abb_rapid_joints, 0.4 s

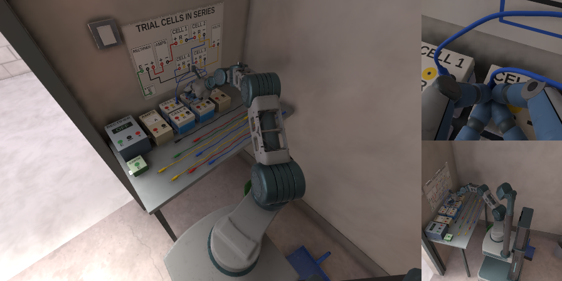R joints 76 -51 50 69 -38 19 111, 735 -236 111, 69 32 -65, -11 -84 -53, 2, tips 0 -13 156, 13 0 156, 0 8 153, -8 0 153. Torso joints 529. Base. Head -34 50. Camera 4 121 696, 53 -36 -77, -56 -83 0
MoveAbsJ [75.9,-51.1,50.2,68.8,-37.8,19.1,110.9], vmax, fine, tool0;
g_MoveTo 1.9;
Set_thumb [0.0,-13.0,155.9];
Set_index [13.1,0.0,156.2];
Set_middle [0.0,7.9,153.2];
Set_ring [-7.9,0.0,153.4];
Set_torso [528.5];
Set_base [0.0,0.0,0.0];
Set_head [-33.9,50.0];

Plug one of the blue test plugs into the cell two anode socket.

MoveAbsJ [75.9,-50.9,51.0,69.1,-37.4,18.9,110.3], vmax, fine, tool0;
g_MoveTo 0.0;
Set_thumb [0.0,21.3,127.8];
Set_index [-35.1,0.0,107.1];
Set_middle [0.0,-33.1,110.3];
Set_ring [33.8,0.0,110.5];
